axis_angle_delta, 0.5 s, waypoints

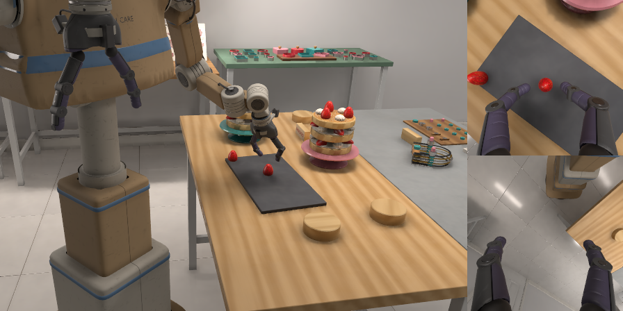R 366 -249 1300, 0 0 -100, 0 100 0, 126, tips 0 -74 146, 0 74 147. L 214 502 934, -2 39 -92, 100 5 0, 50, tips 0 34 146, 0 -33 147. Base. Camera 941 -661 1522, -55 73 -40, 79 61 3

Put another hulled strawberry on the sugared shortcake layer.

right position: 0.0 0.0 0.0; rotation: 0.37 -0.93 -0.01 0.1; index: 0.0 0.0 0.0
left position: 0.1 0.1 -4.7; gripper: 3.5; thumb: 0.0 -0.9 0.0; index: 0.0 0.8 0.0
base: 0.0 0.0 0.0
